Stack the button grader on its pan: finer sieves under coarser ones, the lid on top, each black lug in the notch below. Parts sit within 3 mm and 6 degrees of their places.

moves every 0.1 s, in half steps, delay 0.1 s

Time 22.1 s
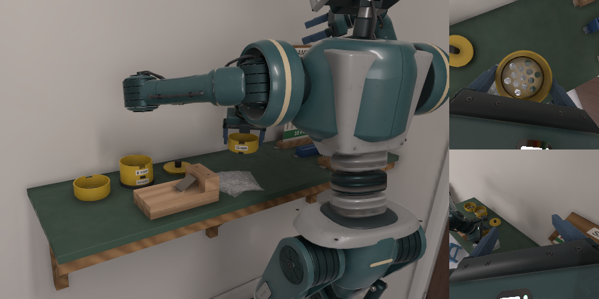C521 R565519568416540536522464591110e652560562 L517604539500588547600500500101e451556481

L399468463500468500500e465462406
L397470463500470500500
L395476463498470500500
L393480463498468500500
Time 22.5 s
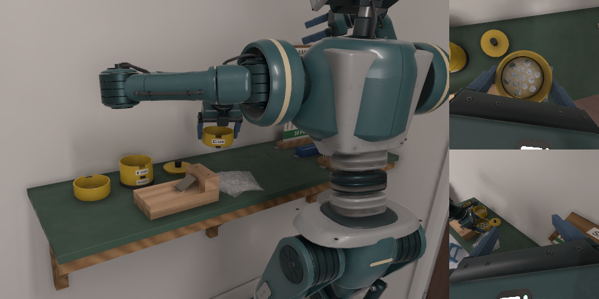C521 R565519568416540536522464591110e652560562 L495598532490588546598499522101e444549461

L391486468500468502500
L393494467500468502500
L392506470500470500500
L394518473500470500500
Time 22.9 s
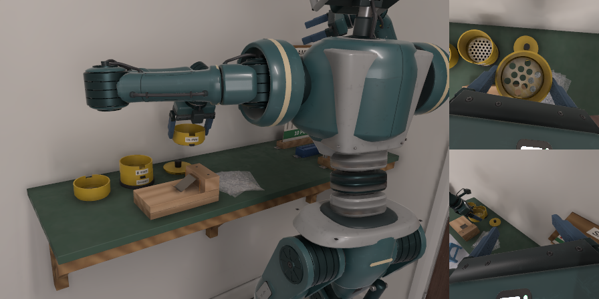C521 R565519568416540536522464591110e652560562 L473595524480588542590500543101e443545441

L398536481500468500500
L411550488498470502500
L431550495498476502500
L456540499500482502500
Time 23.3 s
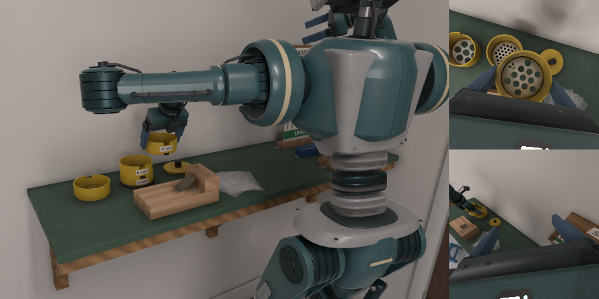C521 R565519568416540536522464591110e652560562 L453604521472589537579500561101e444544431

L480522499
hold
L500500500
hold
L498500502
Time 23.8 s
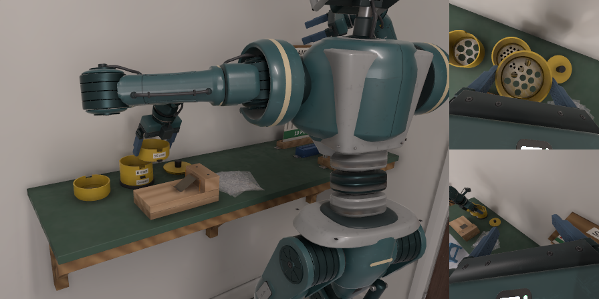C521 R565519568416540536522464591110e652559562 L449608521469588535575500566101e444545431

L482500503
L464502507502500498500
L449504510
L443508510
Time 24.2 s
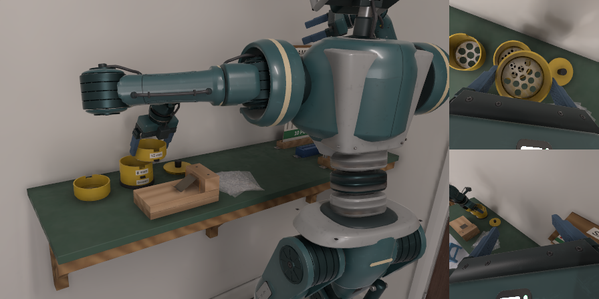C521 R565519568416540536522464591110e652560562 L445608522470588535575500566101e444545431

L455514509
L472520506
L488520503
L496518500
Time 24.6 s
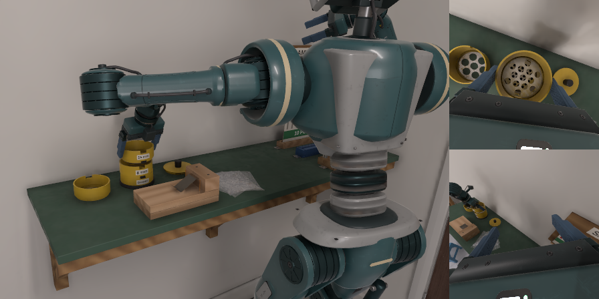C521 R565519568416540536522464591110e652560562 L436611524470588536575499566101e444545431

L500518498
L500516500
L500510500
hold
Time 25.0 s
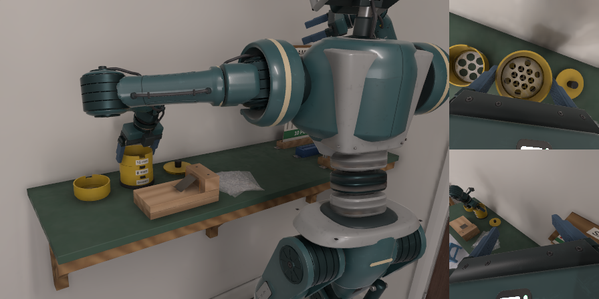C521 R565519568416540536522464591110e652560562 L436615524470588536575499566101e444546432

hold
L500500500500500500500
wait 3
L500500500500500500510
hold
hold
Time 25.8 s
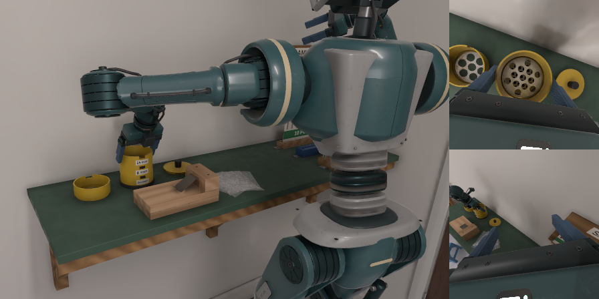C521 R565519568416540536522464591110e652560562 L436615524470588535575500566102e444546432

hold
L504492496
L511472487502500498500
L513452481
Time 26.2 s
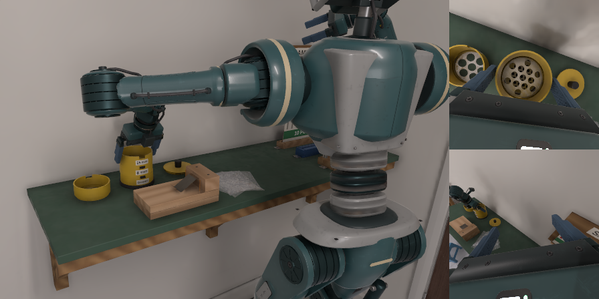C521 R565519568416540536522464591110e652560562 L436614523470588535575500566110e444546432

L507438481500496500500
L495442484498490500500
L475466488498478498500
L461490491498466498500
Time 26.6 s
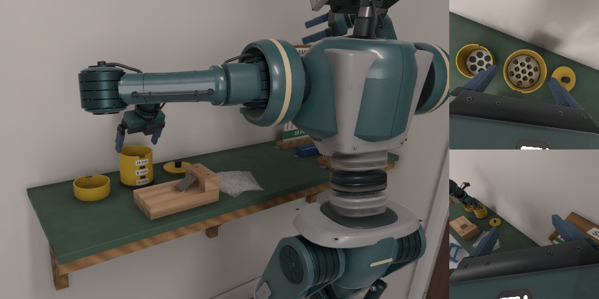C521 R565519568416540536522464591110e652560562 L437603520469588535573499568110e445543427

L459504493498462498500
L461506491498460498500
L463506489498460498500
L465506486498460498500
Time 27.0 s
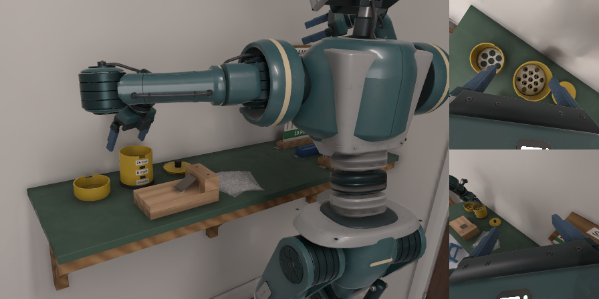C521 R565519568416540536522464591110e652560562 L429602518463589525553499585110e444544430

L469506486498462498500
L471506486498462498500
L473506486498462498500
L477508488500462498500
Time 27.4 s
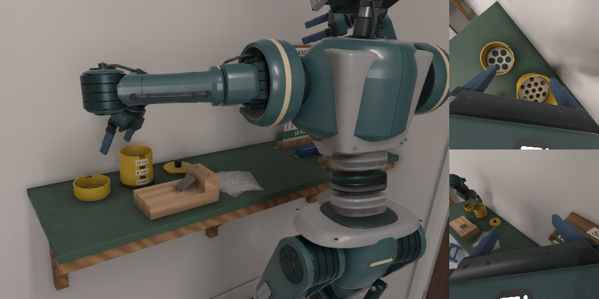C521 R565519568416540536522464591110e652560562 L422604515459590513528499596110e444545433

L479508487500460498500
L479508485500460498500
L481508485498462498500
L483510485498462498500
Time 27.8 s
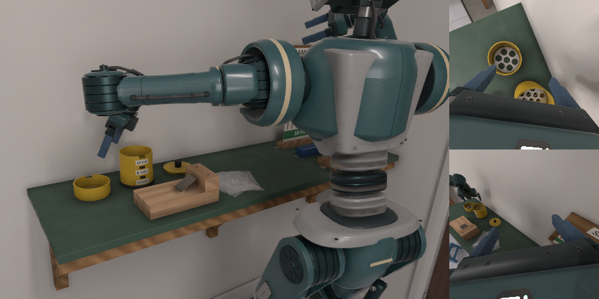C521 R565519568416540536522464591110e652559562 L418605512459591501499499600110e443547437

L487510489500462498500
L487510487500462498500e497498520
L489512487500462498500
L491510489502462498500
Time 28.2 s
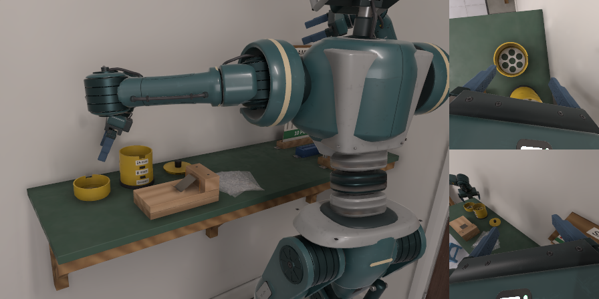C521 R565519568416540536522464590110e652560562 L415608509462592489472500596110e443548441

L493514488502460498500
L493514488500460498500
L495516486500462498500
L497516486500462498500
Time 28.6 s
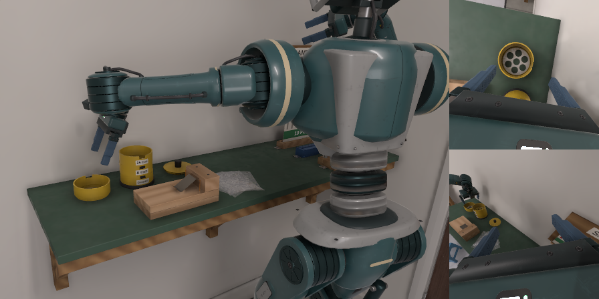C521 R565519568416540536522464591110e652560562 L413610507468593480446500584110e443549445

L499518486502462498500
L501518486502466498500
L501514488500472500500
L501508492500482500500
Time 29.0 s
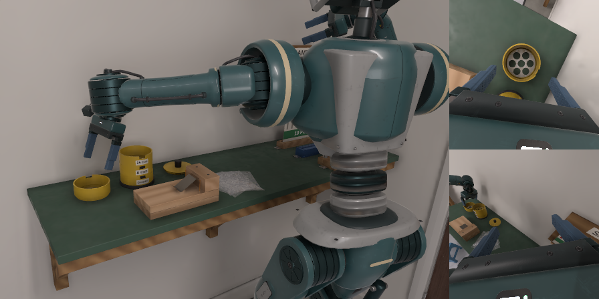C521 R565519568416540536522464591110e652560562 L413614504476593473426500567110e443550447

L500504496
L500502498500498500500
hold
hold
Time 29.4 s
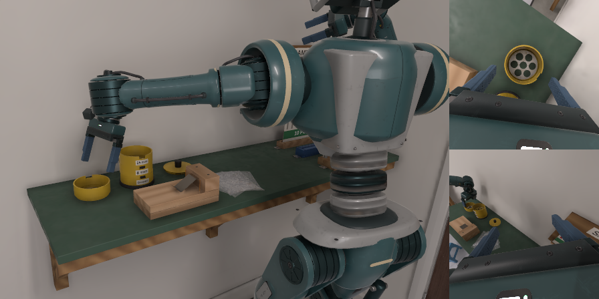C521 R565519568416540536522464591110e652560562 L413615503479593471420500560110e443551447

L493524492
L489548485
L487562481
L487558483
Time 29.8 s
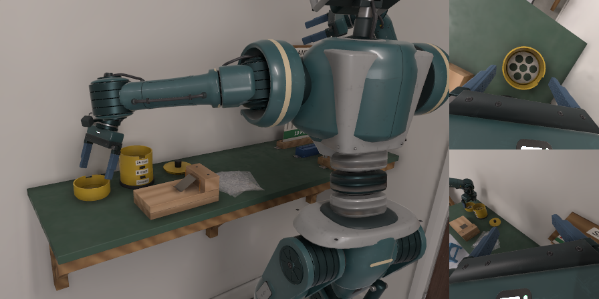C521 R565519568416540536522464591110e652560562 L411621501479593471420500560110e443552447

L489548485
L491536487
L495520492
hold
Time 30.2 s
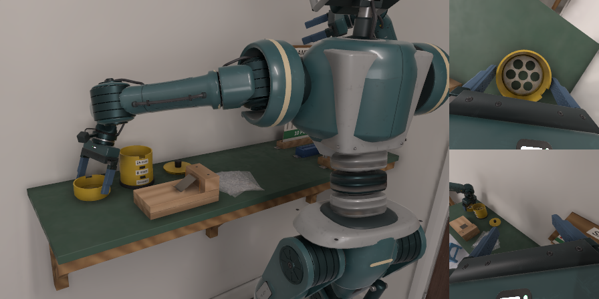C521 R565519568416540536522464591110e652560562 L409631498479593471420501561110e443555447

hold
L500498500500500502478
hold
L500500500500500500500
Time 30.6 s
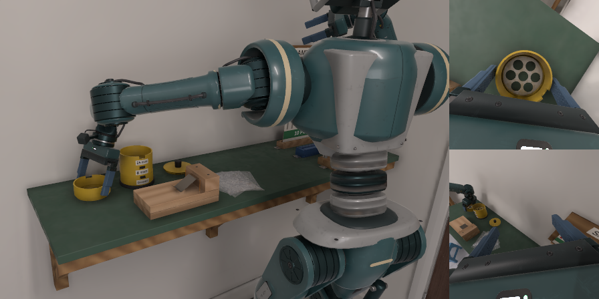C521 R565519568416540536522464591110e652560562 L409631498478593471420500561105e443555446

hold
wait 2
L500500500500502500500
L498494500500510500500
L498486502500520500500
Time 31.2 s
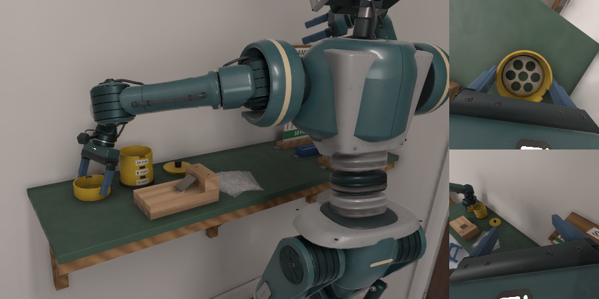C521 R565519568416540536522464591110e652560562 L409631498478593471421500561100e443555446

L498478502502530500500
L500474504502536500500
L498472504500538500500
L498472504500540498500
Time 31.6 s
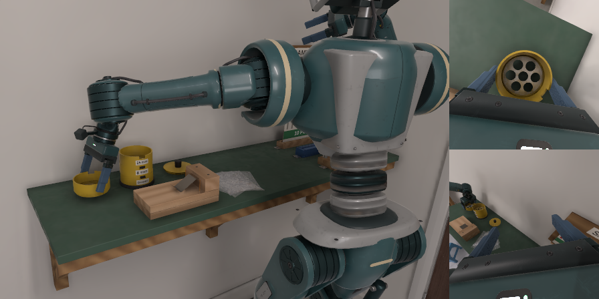C521 R565519568416540536522464591110e652560562 L409627498473593477434499575100e443552442

L498474504500540498500
L498476504500540500500
L500476504500540500500
L500476504500540500500
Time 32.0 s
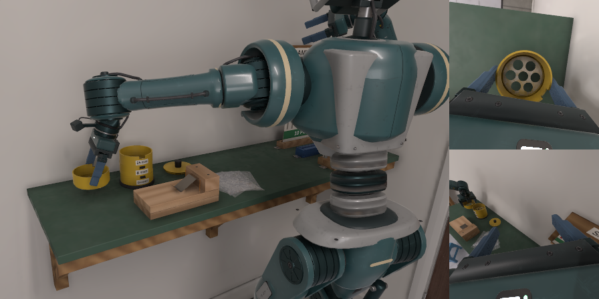C521 R565519568416540536522464591110e652560562 L409622499467593485458500591100e443549437

L500478504500540500500
L500480506500540500500
L500480506500538500500
L502480506500538500500
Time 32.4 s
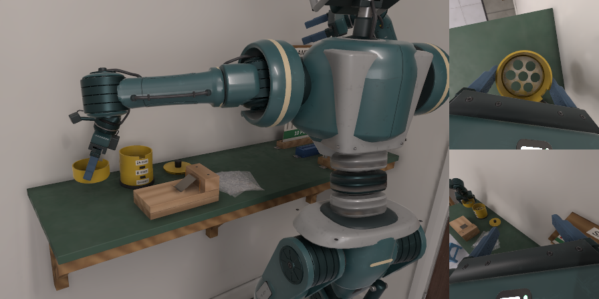C521 R565519568416540536522464591110e652560562 L409617500464593495486500599100e444547432

L502480506500540500500
L502482506502540500500
L502482506502540500500
L504480504500540500500
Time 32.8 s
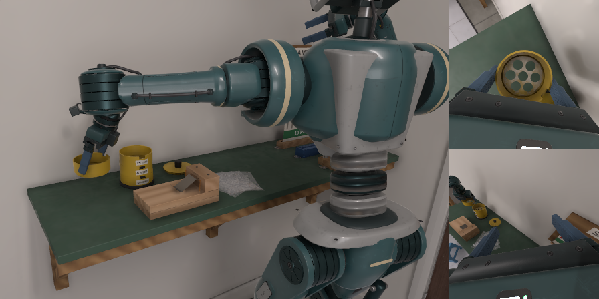C521 R565519568416540536522464591110e652560562 L409613501464593506515500599100e445544427

L504480506500540500500
L504480506500540500500
L507482508500540500500
L507480508500540500500
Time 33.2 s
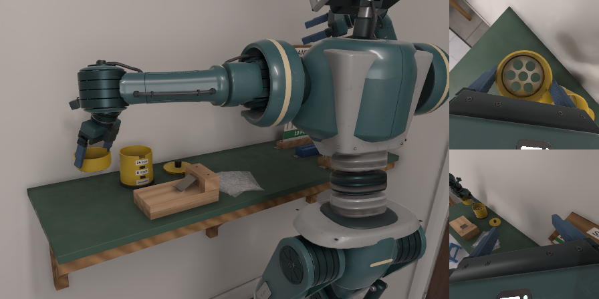C521 R565519568416540536522464591110e652560562 L410609502467593516543500591100e446542423

L507480508500540500500
L507482508500540500500
L506482506500540500500
L509482507500538498500
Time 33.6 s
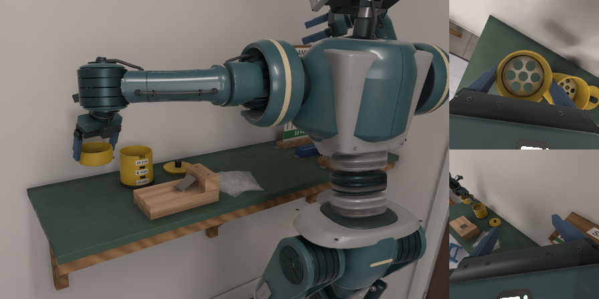C521 R565519568416540536522464591110e652560562 L411606504473593524567500574100e447540420

L509482507500538498500
L511484509500540500500
L511484509502540500500
L513484509502540500500
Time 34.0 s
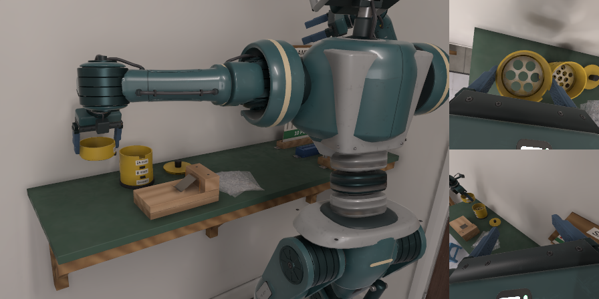C521 R565519568416540536522464591110e652560562 L413602506481593531585500553100e448540419

L513486509500540500500
L515488511500540500500
L517490513500540500500
L517492511500540500500
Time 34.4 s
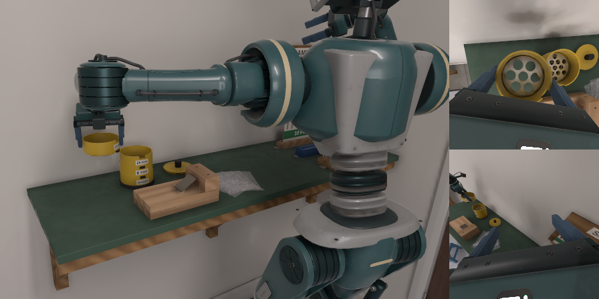C521 R565519568416540536522464591110e652560562 L416599508491593535596500526100e448539419

L517494511500540500500
L517496513500540500500
L517498513500540500500
L519502513500540500500
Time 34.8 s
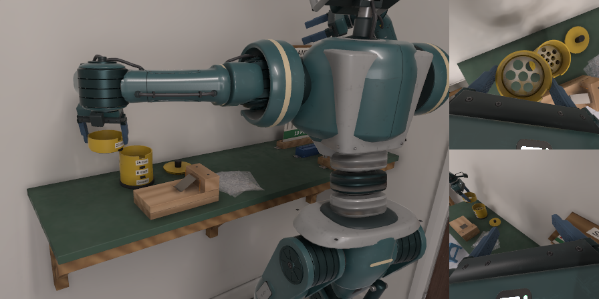C521 R565519568416540536522464591110e652560562 L419598510501593536600500498100e447540421

L519502511500540500500
L519504511500540500500
L517504511500540500500
L517504511500538500500
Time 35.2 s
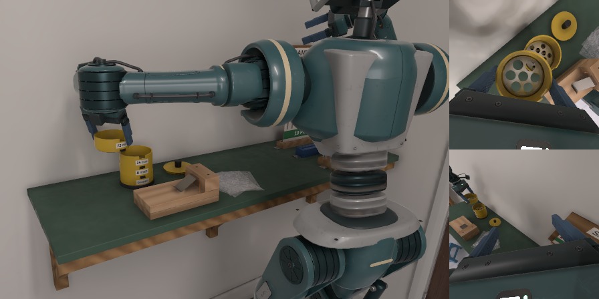C521 R565519568416540536522464591110e652560562 L423599512511593534595500469100e446542424

L515502507500530500500
L510500505500522500500
L504500504500512500500
hold
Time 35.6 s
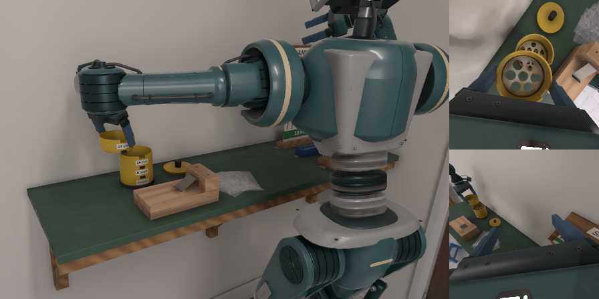C521 R565519568416540536522464591110e652560562 L426599514519593531586500448100e445544428

hold
hold
L515500511502500500500
L532502524
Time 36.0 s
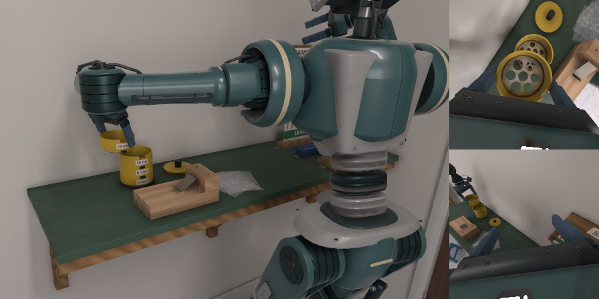C521 R565519568416540536522464591110e652560562 L426599515519593531585500447100e445544429

L545506535
L547510539502500498500
L536516530
L523520518
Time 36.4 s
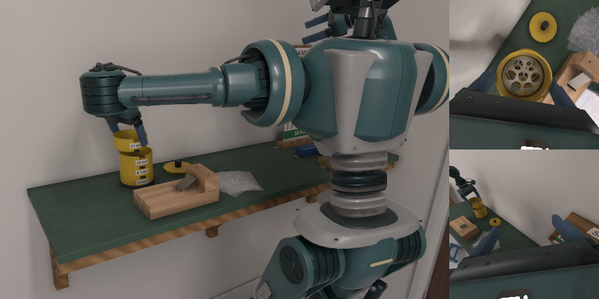C521 R565519568416540536522464591110e652560562 L435601522520593532585500447100e444545431

L511520509502500500500
L504520504
L500518500
L500516498
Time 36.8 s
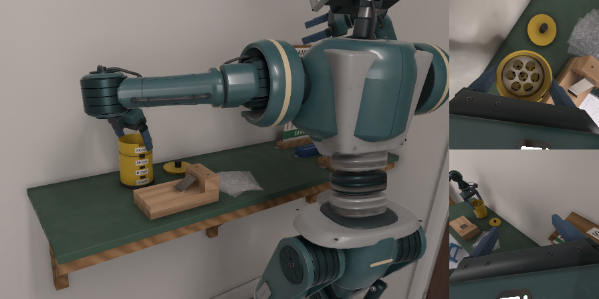C521 R565519568416540536522464591110e652560562 L437605523520592533585500447100e444547433

L500510500
hold
hold
L500500500500500500500
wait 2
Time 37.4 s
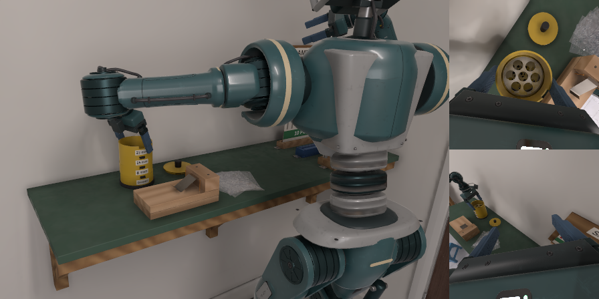C521 R565519568416540536522464591110e652560562 L437607523519592533585501447100e444547433

hold
L500500500500500500510
hold
hold
hold
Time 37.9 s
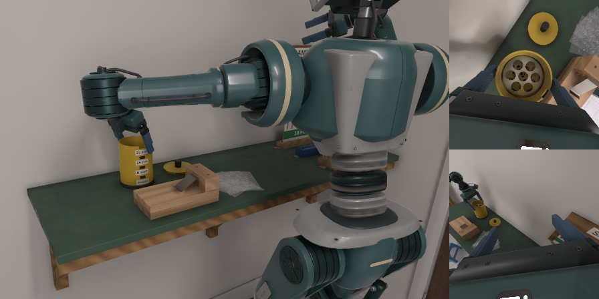C521 R565519568416540536522464591110e652560562 L437607523519592533585501447110e444547433

hold
L495482492
L491460485500500498500
L497440484500498498500
L507434489500494500500
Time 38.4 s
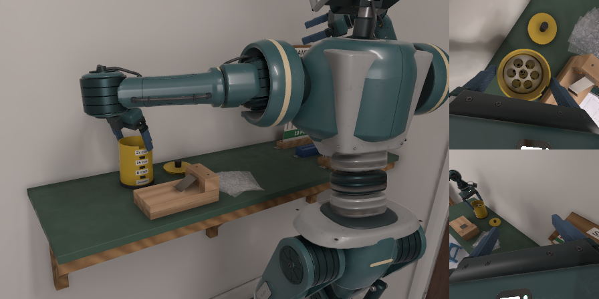C521 R565519568416540536522464591110e652560562 L436603522520592533585501447110e444546431

L523452506500482500500
L534478522500470500500
L540498531502462498500
L538502531502460498460
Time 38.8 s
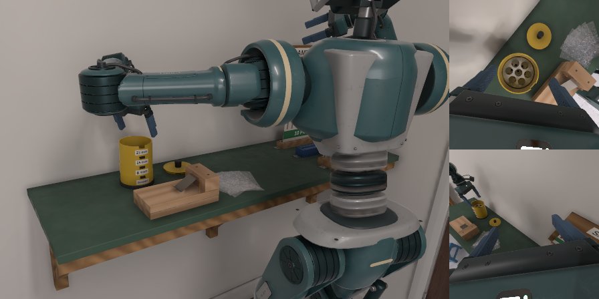C521 R565519568416540536522464591110e652560562 L440593523516592535591500457110e444544429

L536504530502460500460
L536506530502462500460
L536508530502462500460
L534510528504460500463
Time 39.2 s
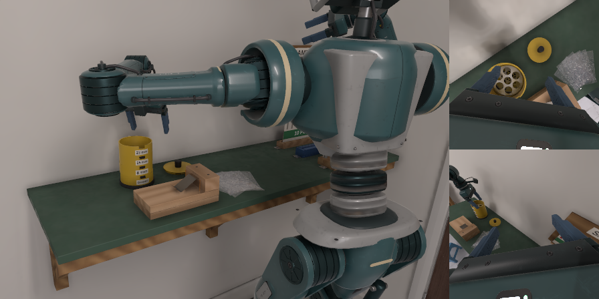C521 R565519568416540536522464591110e652560562 L448594529506592540599500484089e444545432

L532510526504460500500
L532510526502460500500
L532512526502460500500
L532514524502460500500
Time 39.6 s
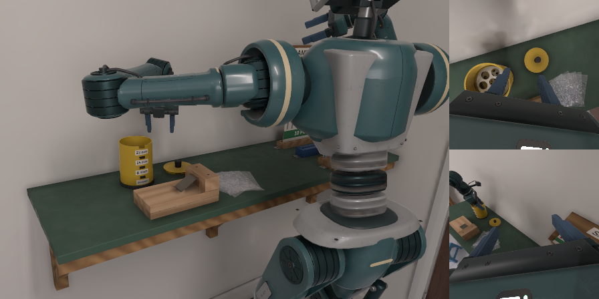C521 R565519568416540536522464591110e652560562 L455596535494591542599500513053e443548438

L529516520502460500500
L529516520502462500500e502516550
L529518520502462502500e502516550
L529518520502460502500
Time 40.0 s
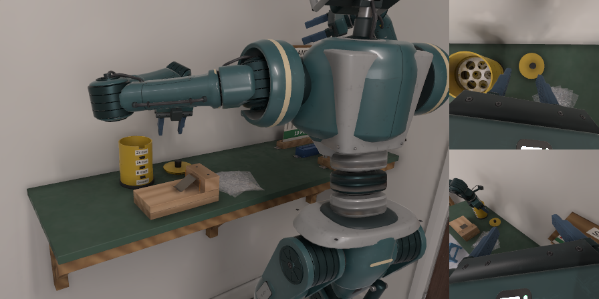C521 R565519568416540536522464591110e652560562 L461599539483590540592500540052e443552448

L529522518502460502500
L527524516502460500500
L525528514502462502500
L523530512502462502500
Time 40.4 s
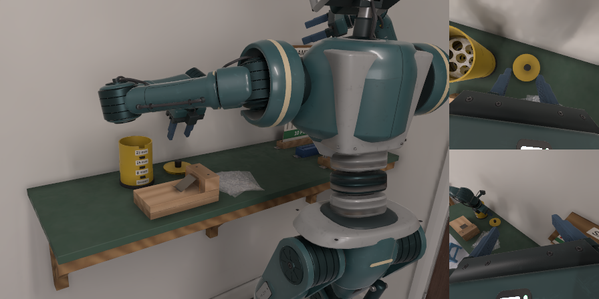C521 R565519568416540536522464591110e652560562 L467604543471589535577500564052e445557459

L521534513500460502500
L519534511500462502500
L515532509500468502500
L508526505502476502500
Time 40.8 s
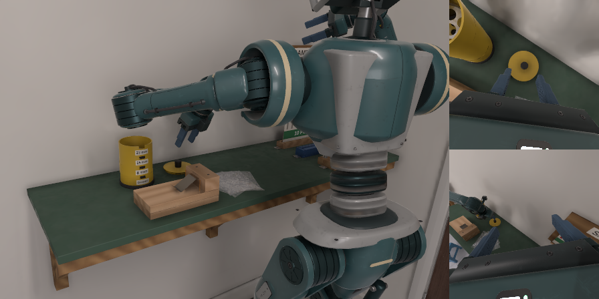C521 R565519568416540536522464591110e652560562 L471610546462589526556500583052e449563470

L504514504502486500500
hold
L500500500500500500500
hold
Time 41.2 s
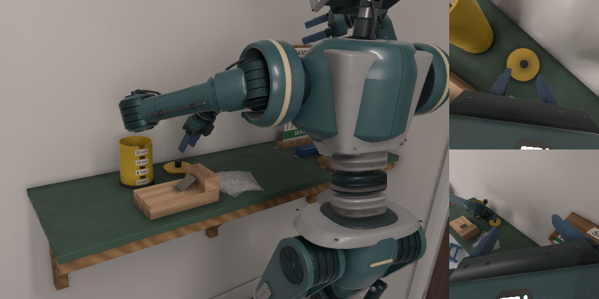C521 R565519568416540536522464591110e652560562 L473614546459588522546499589052e451566474

hold
L494514502
L486530507498500500500
L479544510
L477550512
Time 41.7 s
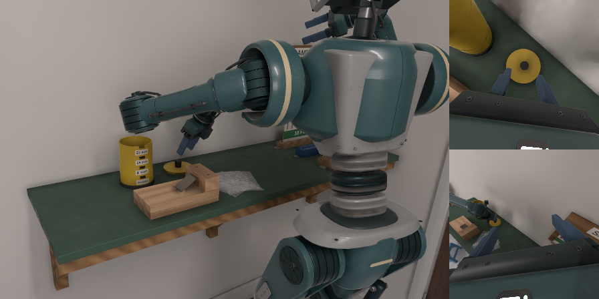C521 R565519568416540536522464591110e652560562 L471618547458588521546500589052e451567473

L477548512
L479542510
L482534507
L488526505
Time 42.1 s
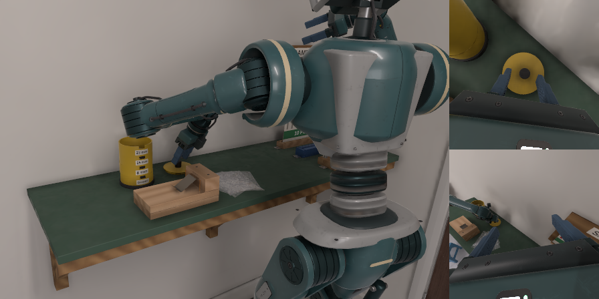C521 R565519568416540536522464591110e652560562 L466627550459589521546500589052e452570473

L494516504
L498506502
hold
L500498500500500500460
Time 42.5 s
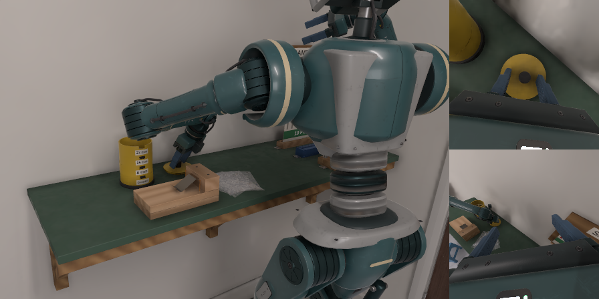C521 R565519568416540536522464591110e652560562 L465630550458588521546500589052e453571473

hold
L500500500
hold
hold
